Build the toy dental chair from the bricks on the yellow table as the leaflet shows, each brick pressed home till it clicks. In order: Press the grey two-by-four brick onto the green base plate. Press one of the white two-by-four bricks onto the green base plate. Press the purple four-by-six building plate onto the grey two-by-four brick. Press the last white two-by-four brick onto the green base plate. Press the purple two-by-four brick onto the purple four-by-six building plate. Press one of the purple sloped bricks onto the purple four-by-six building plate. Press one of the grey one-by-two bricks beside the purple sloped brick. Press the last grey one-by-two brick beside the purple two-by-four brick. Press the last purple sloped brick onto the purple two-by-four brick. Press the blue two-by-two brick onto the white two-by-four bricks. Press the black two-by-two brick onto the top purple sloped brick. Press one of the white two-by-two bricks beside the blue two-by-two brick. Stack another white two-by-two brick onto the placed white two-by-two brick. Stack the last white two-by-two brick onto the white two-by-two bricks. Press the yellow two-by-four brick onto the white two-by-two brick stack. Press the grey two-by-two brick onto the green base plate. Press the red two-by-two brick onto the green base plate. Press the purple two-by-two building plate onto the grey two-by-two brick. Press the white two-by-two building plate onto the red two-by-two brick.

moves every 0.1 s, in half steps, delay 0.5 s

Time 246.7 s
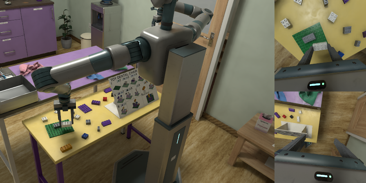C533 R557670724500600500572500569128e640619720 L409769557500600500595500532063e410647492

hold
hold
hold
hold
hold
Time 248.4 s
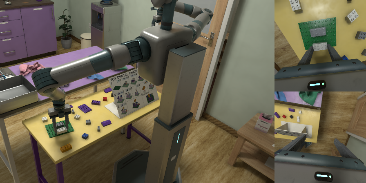C533 R557670724500600500572500569128e640619720 L404777551500600500586500552063e411649492

L499500501
L496500493
L502500493
L509498498
L505500503
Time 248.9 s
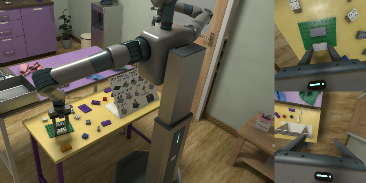C533 R557670724500600500572500569128e640619720 L404777551500600500586500551063e411649491

L500502506
L497510503
L499518499
L500528497
L500536497
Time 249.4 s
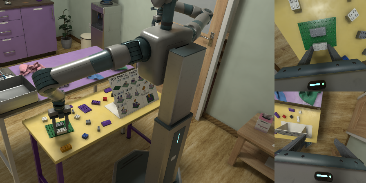C533 R557670724500600500572500569128e640619720 L404777550500600500586500551063e411649491

L500532497
L500528497
L500516497
L500504497
L500502497
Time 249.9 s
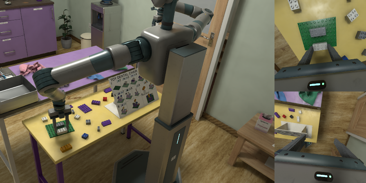C533 R558670725500600500572500569128e640619720 L404777551500600500586500551063e411649492

hold
hold
hold
hold
hold
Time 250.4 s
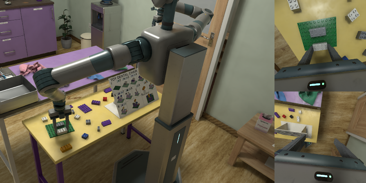C533 R557670725500600500572500569128e640619720 L404778551500600500586500551063e411650492

L501502499500500500510
hold
hold
hold
L501490499
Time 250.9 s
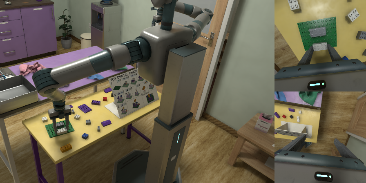C533 R557670725500600500572500569128e640619720 L404778551500600500586500551063e411649492

L501478499
L504460504
L508446515500498500500
L516446539500496500512
L527456570500492500500e483502532
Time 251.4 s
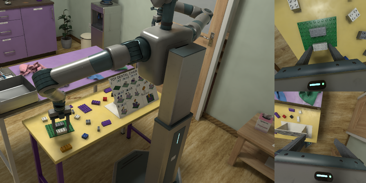C533 R557669724500600500572500569128e640619720 L404778551500600500586500551073e411650492

L539472602500490500500e469520565
L545484620500488500500e464532589
L550492629500486500500
L553498632500486500500
L554502634500486500500
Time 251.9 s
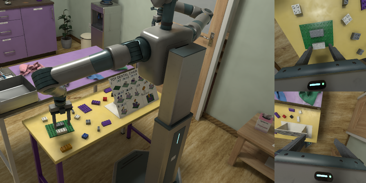C533 R557669724500600500572500569128e640619720 L405770554500600500585500553085e412647490

L554504634501486499500
L553506635501486499500e484548629
L552508633501486499500e491546634
L550514629500486500500e498546633
L548524620501486501500e507548622
